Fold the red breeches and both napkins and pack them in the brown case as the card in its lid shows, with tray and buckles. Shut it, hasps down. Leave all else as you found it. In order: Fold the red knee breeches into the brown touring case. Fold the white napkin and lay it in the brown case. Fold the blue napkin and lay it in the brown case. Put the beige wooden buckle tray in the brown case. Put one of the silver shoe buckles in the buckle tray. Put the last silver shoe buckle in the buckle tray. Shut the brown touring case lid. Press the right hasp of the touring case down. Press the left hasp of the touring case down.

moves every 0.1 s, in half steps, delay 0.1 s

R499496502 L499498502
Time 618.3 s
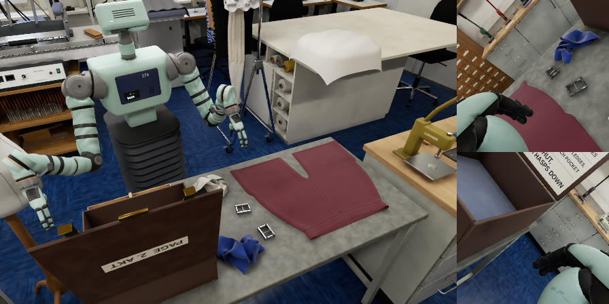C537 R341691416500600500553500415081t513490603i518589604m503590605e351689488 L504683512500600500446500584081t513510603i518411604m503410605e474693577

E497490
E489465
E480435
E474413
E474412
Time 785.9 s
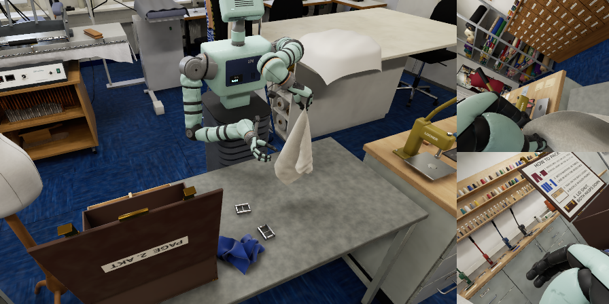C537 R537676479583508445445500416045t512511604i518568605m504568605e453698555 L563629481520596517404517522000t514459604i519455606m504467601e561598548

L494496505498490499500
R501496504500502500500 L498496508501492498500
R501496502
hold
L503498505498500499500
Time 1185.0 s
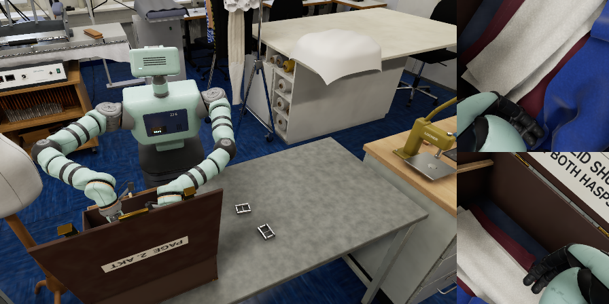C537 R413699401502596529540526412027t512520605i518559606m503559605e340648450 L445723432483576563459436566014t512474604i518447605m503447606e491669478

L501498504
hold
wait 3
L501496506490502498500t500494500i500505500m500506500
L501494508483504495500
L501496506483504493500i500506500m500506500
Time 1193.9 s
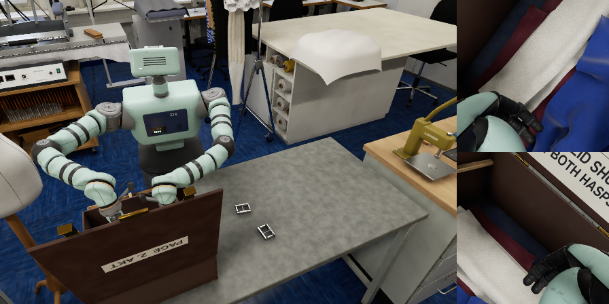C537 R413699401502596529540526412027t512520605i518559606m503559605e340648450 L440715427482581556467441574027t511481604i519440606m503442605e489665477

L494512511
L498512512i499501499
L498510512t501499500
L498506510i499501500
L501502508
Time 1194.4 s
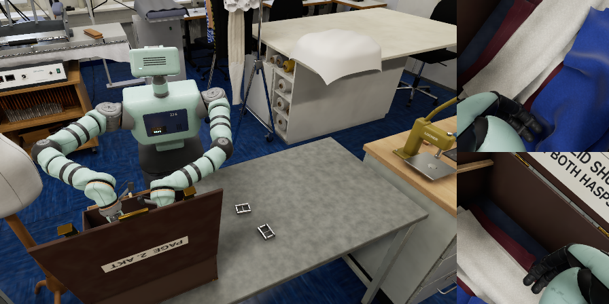C537 R413699401502596529540526412027t512520605i518559606m503559605e340648450 L438719429481579558468439572027t512481604i518441605m503441605e488668477

L500498510
L498496514
L497496516
L497498516
L498498514
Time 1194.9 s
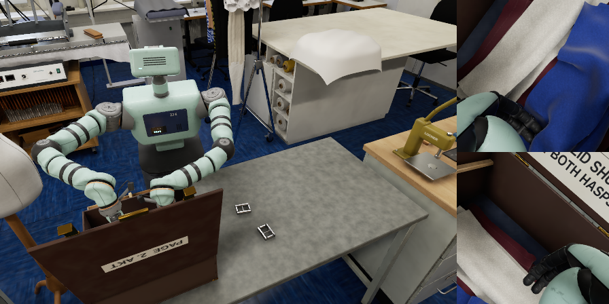C537 R413699401502596529540526412027t512520605i518559606m503559605e340648450 L437719431481579558468439573026t513480604i517441605m503441605e490668477

L498496510
L499496506
hold
hold
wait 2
L501496506490500498500
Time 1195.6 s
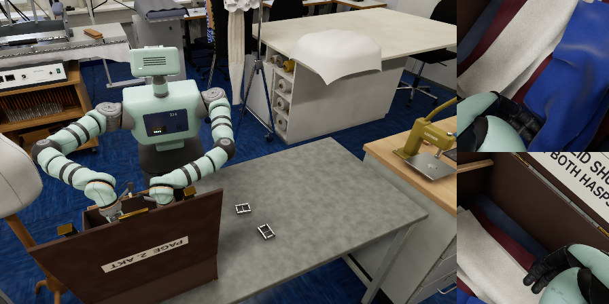C537 R413699401502596529540526412027t512520605i518559606m503559605e340648450 L436719433481579558468439572026t513480604i517441605m503441605e491668477

L498496510481500495500t500499501i500503500m500503500
L498498510477502490500t500497501i500506500m500505500
L501500508475502490500t500496500
L501500504479500492500t500495500i500506500m500505500
L502500502483500493500t500495500i500506500m500505500
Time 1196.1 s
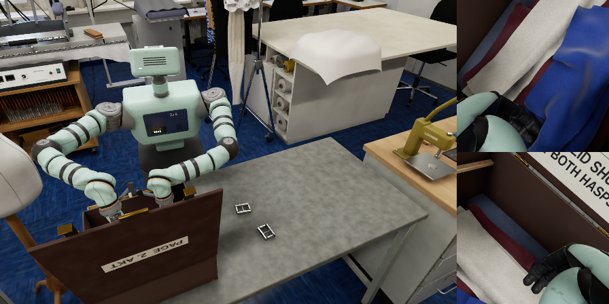C537 R413699401502596529540526412027t512520605i518559606m503559605e340648450 L436720434487589544465454582020t513478605i517446606m503445605e495668478

Lt500496500i500506500m500505500
L502496500t500495500i500506500m500505500
L502496498t500495500i500506500m500505500
L502498498t500495500i500507499m500505500
L504498501t500495500i500507498m500505500
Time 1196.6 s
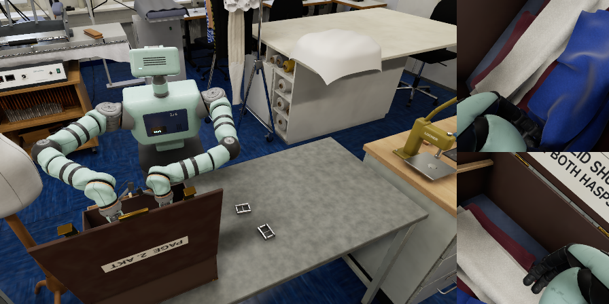C537 R413699401502596529540526412027t512520605i518559606m503559605e340648450 L436720433490592537464462585005t513471605i517454606m503453605e495667478

L504498501t500495500i500506498m500505500
L502498500t500493500m500506500
Lt500495499i500501500m501503499
Lt502480492i499511495m501507496
Lt504466483i497521489m502512493
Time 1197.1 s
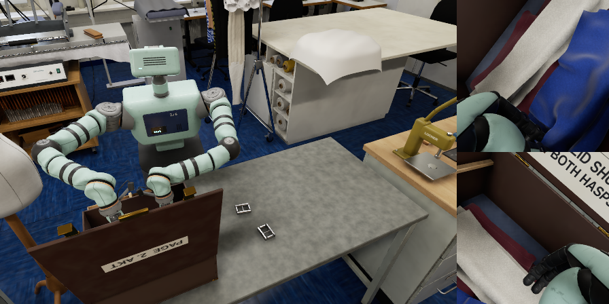C537 R413699401502596529540526412027t512520605i518559606m503559605e340648450 L436721432490592538464462585000t512470606i518457606m503458607e495668478

L502496502t506458474i495527484m501515491
Li494525485
Lt506458475i495526484
hold
hold
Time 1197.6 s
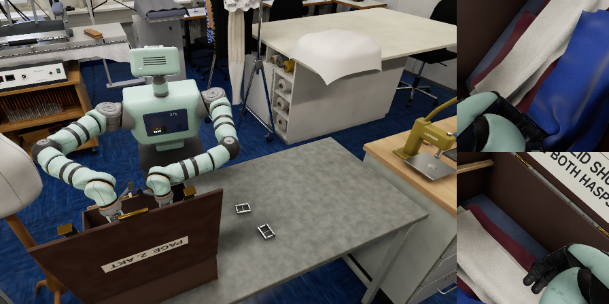C537 R413698401502596529540526412027t512520605i518559606m503559605e340648450 L436721433490592537464462585000t512470606i518460605m504459605e495668478

hold
hold
hold
hold
hold
L502490502
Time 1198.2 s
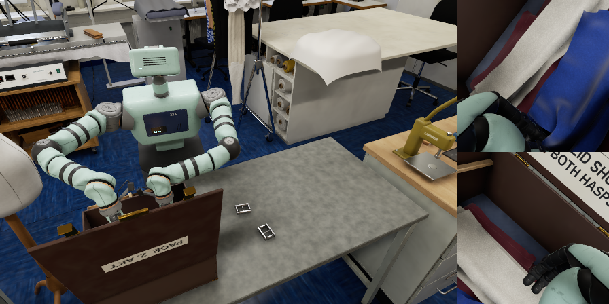C537 R413699401502596529540526412027t512520605i518559606m503559605e340648450 L436721433490592538464461585000t512469606i518458605m504459606e495668478

L502482500498500502500
L503472496494500501500
L505466495494500501500
L505464497494500501500
L505464497494500501500
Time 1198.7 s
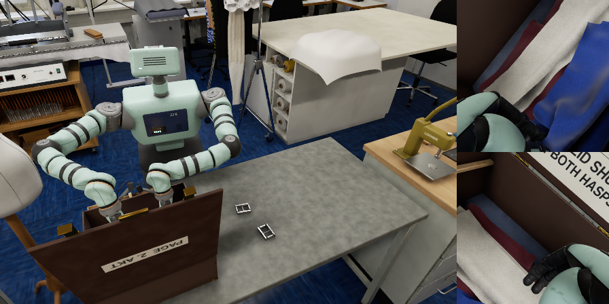C537 R413699401502596529540526412027t512520605i518559606m503559605e340648450 L437716431489593535464464586000t512469606i518458605m504459606e496665478

L505464497494500501500
L503466496494500501500
L503472496496500501500
L502478498
L502486500498500500500
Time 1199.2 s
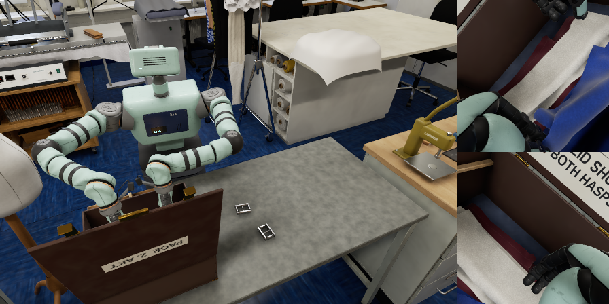C537 R413699401502596529540526412027t512520605i518559606m503559605e340648450 L437707429489595530464468588000t512469606i518458605m504459606e498660478

L502494502
hold
hold
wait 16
R498490502t500497500i500503500m500503501 L500488502498500502500
R492480499498500498500t500492500i500509500m500508501 L498476502495500503500
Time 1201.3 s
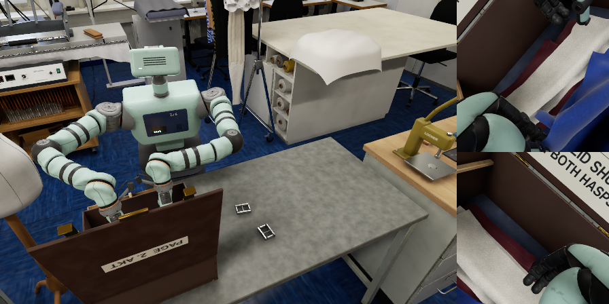C537 R413699401502596529540526412027t512520605i518559606m503559605e340648450 L437706429489595529464469588000t511469606i518458605m504459606e498659478

R487470494t500491500m500509500 L496462499493500503500
R481466493499502496500m500506500 L494450497493500503500
R477460490497502495500 L492442497491500503500
R477458490497502495500 L492436497489500504500
R479458490497502493500 L494432497489500506500
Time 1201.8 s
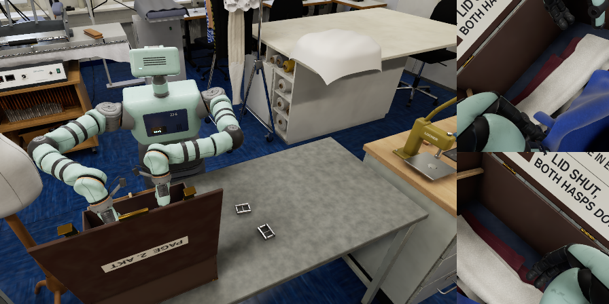C537 R409691398506596527540523411044t512511605i518567606m503568605e337646452 L436696428486596523465474590000t511469606i518458605m504459606e498653477

R483462491497500493500 L494432497489500504500
R487466494497500495500 L496432497489498504500e496476501
R488472496497502495500 L498432500491498505500
R492478499498502489500 L500432500489500506500
R495484503498502486500 L502434500489500506500
